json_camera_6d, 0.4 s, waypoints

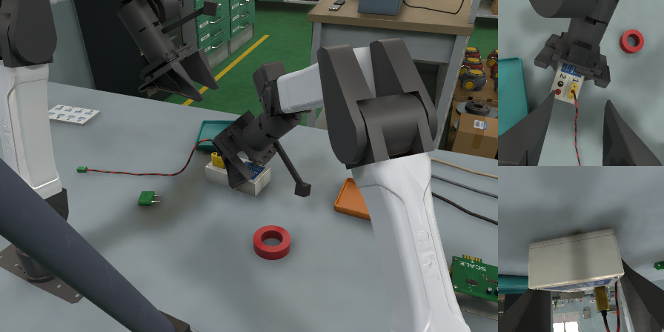R -10 17 852, -56 41 72, -51 51 -69, 75. L -80 -142 764, 51 82 28, -40 50 -77, 57. Camera 520, -2 -82 -57
{"right": {"position": [-0.010, 0.017, 0.852], "rotation": [0.651, 0.755, 0.077, -0.510, 0.509, -0.693], "gripper": 0.075}, "left": {"position": [-0.080, -0.142, 0.764], "rotation": [0.766, -0.280, -0.579, -0.396, 0.504, -0.768], "gripper": 0.057}}

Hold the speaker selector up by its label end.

{"right": {"position": [-0.011, 0.015, 0.853], "rotation": [0.649, 0.756, 0.082, -0.510, 0.513, -0.690], "gripper": 0.055}, "left": {"position": [-0.080, -0.142, 0.764], "rotation": [0.766, -0.279, -0.579, -0.396, 0.505, -0.767], "gripper": 0.057}}
